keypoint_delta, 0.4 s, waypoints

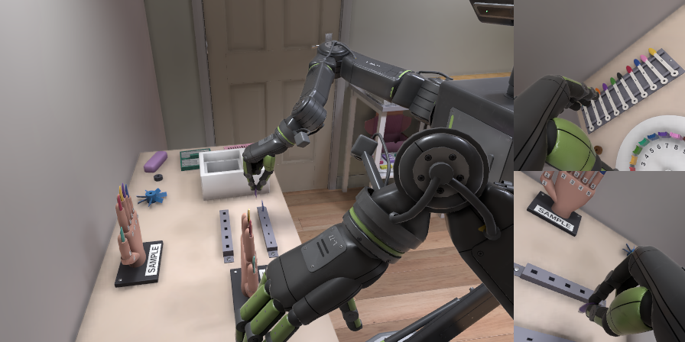R -16 465 786, -13 99 -2, -99 -12 4, 0, tips 15 39 124, 17 52 126, 7 44 65, -10 41 58, -21 41 53. L 39 339 265, 0 100 0, 99 0 13, 96, tips 15 12 123, 21 -106 124, 4 -106 125, -13 -107 122, -28 -104 102. Base. Camera 609, -1 47 88, 100 3 0

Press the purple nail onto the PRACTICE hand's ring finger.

R495441423t501511496i501488496m500500498r499501499l500501499 L500500499500500501500500501
